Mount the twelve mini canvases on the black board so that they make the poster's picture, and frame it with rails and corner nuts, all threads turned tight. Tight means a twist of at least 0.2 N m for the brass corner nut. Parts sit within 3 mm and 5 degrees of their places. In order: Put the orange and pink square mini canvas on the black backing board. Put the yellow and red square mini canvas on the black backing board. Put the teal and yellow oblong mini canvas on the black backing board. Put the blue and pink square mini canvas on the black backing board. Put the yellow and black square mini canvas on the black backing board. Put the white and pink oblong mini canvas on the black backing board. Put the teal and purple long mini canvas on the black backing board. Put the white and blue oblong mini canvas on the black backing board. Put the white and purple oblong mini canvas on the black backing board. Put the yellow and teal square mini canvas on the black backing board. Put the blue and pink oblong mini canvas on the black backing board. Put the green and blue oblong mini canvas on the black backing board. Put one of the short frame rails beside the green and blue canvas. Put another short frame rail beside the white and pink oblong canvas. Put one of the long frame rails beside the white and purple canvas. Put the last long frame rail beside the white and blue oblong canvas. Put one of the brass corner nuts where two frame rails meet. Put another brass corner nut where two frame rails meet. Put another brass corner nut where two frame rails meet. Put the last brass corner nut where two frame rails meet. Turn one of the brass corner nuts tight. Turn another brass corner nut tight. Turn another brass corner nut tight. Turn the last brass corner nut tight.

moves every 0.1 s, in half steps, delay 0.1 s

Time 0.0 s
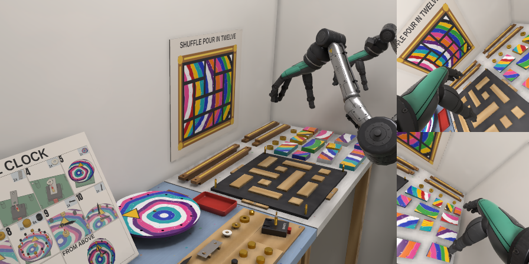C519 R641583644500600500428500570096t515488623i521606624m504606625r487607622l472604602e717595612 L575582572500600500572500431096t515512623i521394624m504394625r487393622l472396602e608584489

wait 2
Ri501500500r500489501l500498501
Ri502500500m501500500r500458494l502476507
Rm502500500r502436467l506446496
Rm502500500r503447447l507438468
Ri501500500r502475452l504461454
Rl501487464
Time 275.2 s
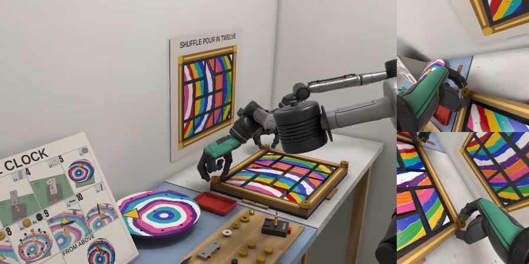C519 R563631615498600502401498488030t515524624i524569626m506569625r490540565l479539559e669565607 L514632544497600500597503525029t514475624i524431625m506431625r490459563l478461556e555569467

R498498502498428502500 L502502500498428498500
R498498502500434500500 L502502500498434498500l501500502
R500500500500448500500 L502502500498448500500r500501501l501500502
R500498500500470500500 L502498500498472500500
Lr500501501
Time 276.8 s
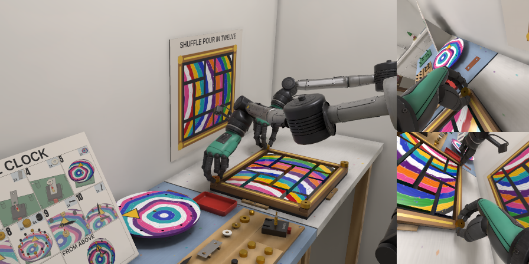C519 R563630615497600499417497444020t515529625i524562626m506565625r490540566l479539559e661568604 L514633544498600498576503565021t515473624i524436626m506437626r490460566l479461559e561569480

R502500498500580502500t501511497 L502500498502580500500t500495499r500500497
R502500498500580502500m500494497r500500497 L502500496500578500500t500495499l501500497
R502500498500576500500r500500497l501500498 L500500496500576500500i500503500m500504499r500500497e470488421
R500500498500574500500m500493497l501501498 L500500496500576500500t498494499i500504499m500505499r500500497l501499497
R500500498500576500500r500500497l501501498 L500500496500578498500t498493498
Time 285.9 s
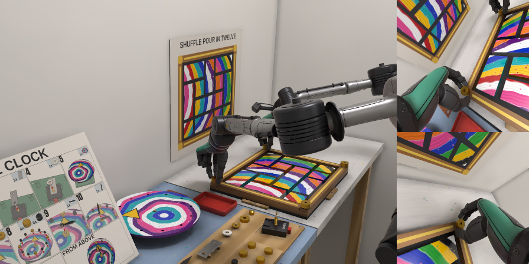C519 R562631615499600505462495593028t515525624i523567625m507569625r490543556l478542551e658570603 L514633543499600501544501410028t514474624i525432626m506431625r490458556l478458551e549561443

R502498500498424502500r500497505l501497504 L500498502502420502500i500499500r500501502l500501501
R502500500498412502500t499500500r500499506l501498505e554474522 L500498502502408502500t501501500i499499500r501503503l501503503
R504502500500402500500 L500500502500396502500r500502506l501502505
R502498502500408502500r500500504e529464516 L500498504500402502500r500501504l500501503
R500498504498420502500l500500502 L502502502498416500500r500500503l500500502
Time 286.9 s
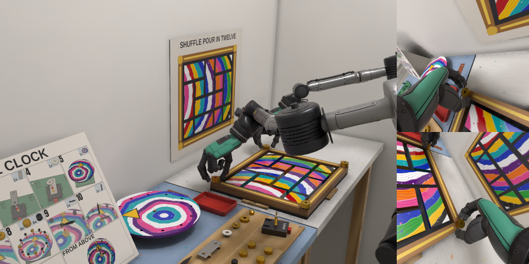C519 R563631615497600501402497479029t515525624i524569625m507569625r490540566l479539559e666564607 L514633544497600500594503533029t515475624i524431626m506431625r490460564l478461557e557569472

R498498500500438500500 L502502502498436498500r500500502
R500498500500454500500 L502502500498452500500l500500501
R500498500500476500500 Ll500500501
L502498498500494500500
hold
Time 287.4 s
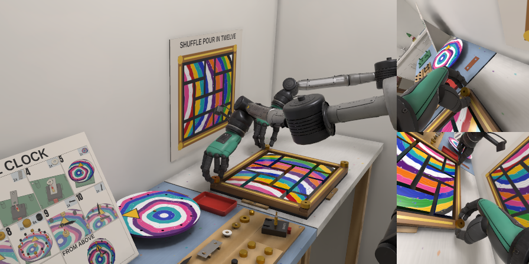C519 R563631615497600498418496443029t515525624i524569625m507569625r490540566l479539560e659567604 L514633544498600498574503567029t515475624i524431626m506431625r490460566l479461559e563569483

L502500498500500500500
hold
Rt500505500i500496500m500495500 L500500500t500496500i500505500m500505500
R502500498 L500500500
R502500498500498500500i500496500m500495500 L500500500502500500500i500506500m500505500
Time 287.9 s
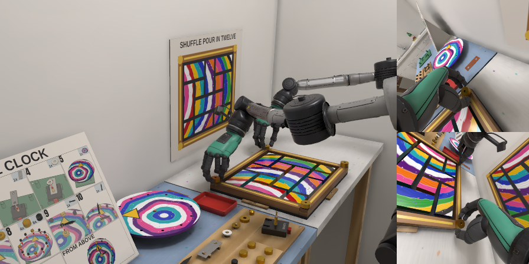C519 R563631615497600499418497443025t515527624i524567625m507567625r490540566l479539560e659566604 L515633544498600498574503567026t515474624i524433626m506433625r490460566l479461559e563570483

Ri500495500m500495500 Lt500497501i500506500m500505500
Rt500499500m500499500 Li500501500m500501500
Ri500495500 Lt500498499i500502499m500501499
R502500500500518498500t501503499i499500500m500497499 L502500500500518500500t500493497i499503498m500503498r500499498l500500498
R502500500502550498500t501508498i499498499m500495498r500500498l500500499e541482517 L500500500500548500500t501490497i499506498m500505498r500500497l501500497
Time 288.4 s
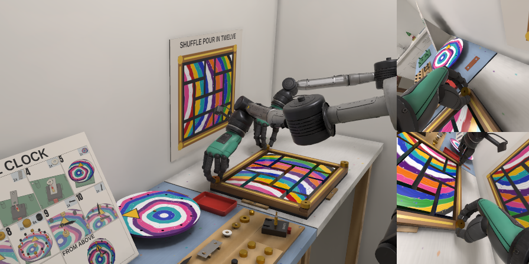C519 R563631615497600499418497443021t515527624i524562626m507564626r490540566l479539560e660566605 L515633544498600499574502567020t515472625i524436626m506436625r490460566l479461559e562570481

R502500500502574500500t501512497i499496498m499493497r500500497l500500497 L500500498500572500500
R502498498500578502500i499494498m499492497l501500497 L502498496500578500500t501490498r500500497l501499497e461492415
R500498498500572502500i499494498r500500497 L502498496500574500500r500500497
R500498498500570502500r500500497l501501497 L500500498500570500500t499490497l500500498
R500498498500570502500 L500500498500572500500i499506498r500500497l500500498
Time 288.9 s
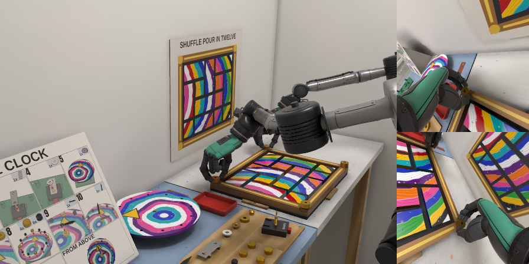C519 R563631615498600501400498500017t515531624i523562625m506564626r490540563l479539557e669561609 L515633544498600500599502513018t517471624i524437625m506437625r490460561l479460555e553569462

R502498498500576500500r500500497 L500500498500576500500e481482430
R500498498500582500500r500500497l500500498 L500500498500582500500r500499497l500499498
R500498500502588500500 L498500496500588498500
R498498500502594500500m500491497r500501497l500500498 L500500496500596498500e490474443
R498498500502596500500 L500502496500596498500r499499498l500499498
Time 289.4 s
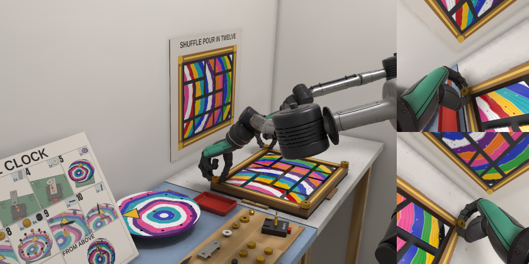C519 R562631615498600503424496565017t515531624i524562625m506564626r490540559l479540553e664565606 L515633544498600501583502444018t516470624i524436625m506437625r490459558l479459552e550564446

R500498500502586500500 L500500496502586498500e494472477
R500498498500574500500t500509498r499501499l500501499 L500500498502574498500
R500498498500568500500t500508498i500496499m500493497 L500500498502568498500t499492498i499507498m500506498r500498499
R500498498500568498500t500506499i500497500m500494498 L500500498500568498500
R500498498500568498500t500508498i500497499m499493497r500501499l500501499 L500500498502570498500
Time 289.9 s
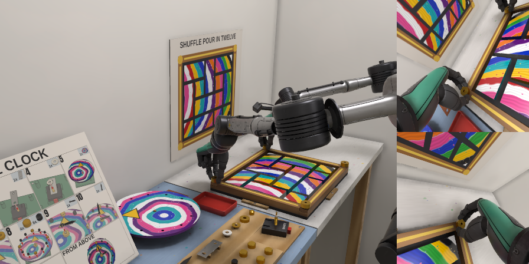C519 R562631615498600504484496599018t514530624i524561625m507564626r490542557l479541551e650570599 L515633544500600502527502404018t515470624i524436625m506436625r490458556l478459551e549561445

R500498498500568498500t501509498 L500498500502574498500
R500498498500568498500t501510498i499496499m499492497r500501499e437502457 L500498500502572498500
R500498498500564500500 L500498500502566500500
R500498498500548500500i499496499 L500496500502550500500
R500498498500526500500 L502496500500526500500
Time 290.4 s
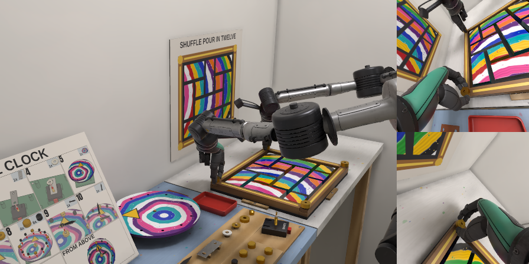C519 R562631615501600504541496591017t514530624i524562625m506564626r490543556l478542551e635571589 L514633544501600503468503405018t515470624i524437625m506437625r490457556l478459551e552567457

L502498500500508500500
hold
Rt500508498
R500498498500498500500t500504499i500498499m500496498 L502496498t500495499i500503499m500503499
R500498498500494500500t500501500i500499500m500499500 L500496498500498500500t500499500i500501500m500501500
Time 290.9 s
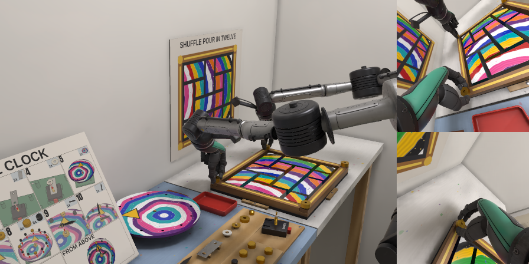C519 R562631615501600504547496588017t514530624i524562625m506564626r490543556l478542551e634571588 L515633544502600503461503408018t515471624i524437625m506437625r490457556l478459551e552567458

R502498498500478500500t500499500i500501500m500501500 L500496498498482500500t500501500i500499500m500499500
R502498498500448500500t500498500i500502500m500501500 L500498496498448502500t500501500i500498500m500498500
R502498498500424500500t500498500i500502500m500502500 L502498496498422502500t500502500i500497500m500498500
R504498498500418500500t500497500i500503500m500503500e572486554 L502498496500416502500t500503500i500497500m500498500
R504498498500424500500t500496500i500505500m500505499r500498502l500499501 L502500498500422500500t500502500m500499499
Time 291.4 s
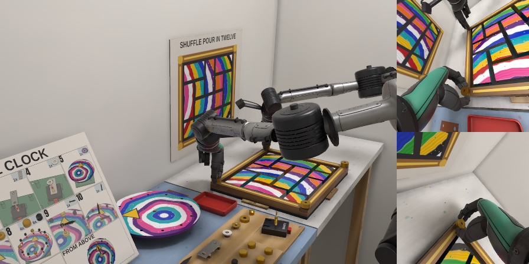C519 R562630615500600504510496599023t515528625i524564625m506566626r490543556l478542551e646570597 L515633543500600501499501400024t515473624i524434625m507433626r490457556l478459551e550564446

R502498498500430500500t500497500m500503499r500498506l500498505 L500500500502428500500
R500500500500430500500r500500505l500499504 L500502500502428500500
R502500500500426500500r500499504l501499506 L500500500500424502500
R502500500500424502500m500499500r500500502 L502498502500422502500i500499500m500499500r500501501l500500501
R504500500498416502500r500500502l501499504e558476525 L502498504502414502500
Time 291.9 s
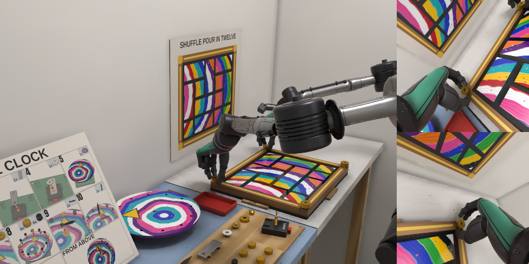C519 R562631615499600505447495585030t514525624i524569625m506570625r490541562l478540556e661567605 L514633543499600501560502420027t515474624i524432625m507432625r490457556l478459551e549562444

R504500502498404500500i499500500r500500502l500500502 L500498502502400502500
R502498502498402500500r500500502e539462519 L500498502500398502500r500500501l500501501
R502498504498414502500r500500502l500500501 L500500502498412502500t500501500r500501504l500500503
R500498506498428502500r500500502 L500500502498424500500l501502505
R500498506500432502500 L500500500500430500500m500499500r500503504l501501503e517510568
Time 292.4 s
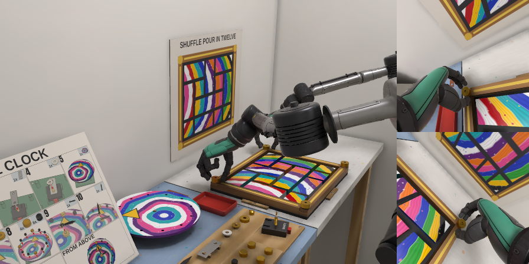C519 R563631615497600502403497523029t515525624i523569625m506569625r490541565l478539559e669560609 L514633544497600501599503486028t515475624i524432625m507432625r490458559l478459553e552567458

R500498504500434502500 L502500500498430500500r500501505l500500502
R500498504500434500500 L502500500498432500500r500501505l500500502
R500500502500432500500 L504502502498432498500r500499504
R498498500498434500500 L502502500498434498500i500499500r500500502
R498498500498438500500 L502500502498438500500l500500502
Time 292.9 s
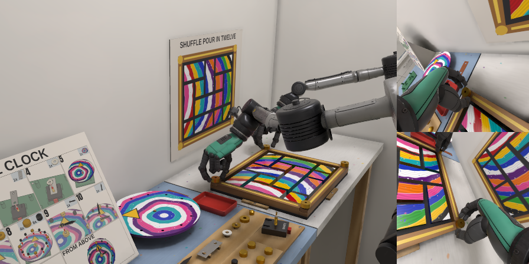C519 R563631615497600500407497464029t515525624i523569625m506569625r490541566l478539560e664564606 L515633544497600499589503545029t514475624i524432625m507431625r490460566l478460557e559570476

R500498500500454502500 L500500500500456500500
L502500500500478500500
R502500500500494500500 Ll501501501
hold
hold
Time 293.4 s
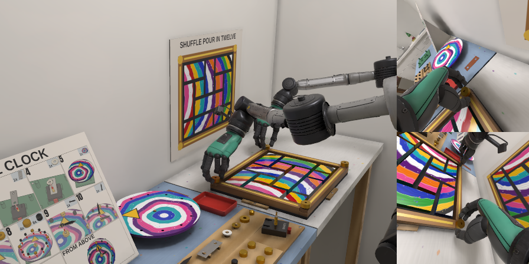C519 R563631615496600498419496441029t515525624i523569625m506569625r490541566l478539560e658565604 L515633544498600498574503567029t514475624i524431625m507431625r490460566l478461559e563569483

Rt500501500m500499500
Rt500505500i500495500m500495500 Lt501496500i500505500m500504500
hold
Rt500505500i500495500m500495500 Li500505500m500504500
Rt500505500i500495500m500495500 Lt500497500i500505500m500504500
Rt500500499i500495500m500499500 Lt500497500i500505500m500504500
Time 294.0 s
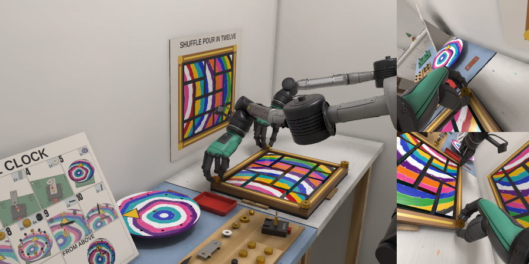C519 R563631615496600498419496441021t515529625i523564626m506564626r490541566l478539560e658565604 L515633544498600498575503567021t515471624i524436626m507435625r490460566l479461560e563569483

R500500500500504498500t500503499i500499500m500498499 L500500500500506500500t500499500i499501500m500499500
R502502500500532498500t501508498i500498499m500497498r500500499l500500498 L500500500500534500500t500497499i499501499m500501499e475496460
R502502500502564498500t501512497i499497498m500495498r500500497l501500497 L500500498500564500500t501492498i499503499m499503499r500500498l500500498
R502500498502580500500t501510498m500496499 L502500496500580500500t501490497i499505498m499505498r500500497l501500497
R500498496500578502500i499495498m500495498r500500497l501501497 L502500496500578500500
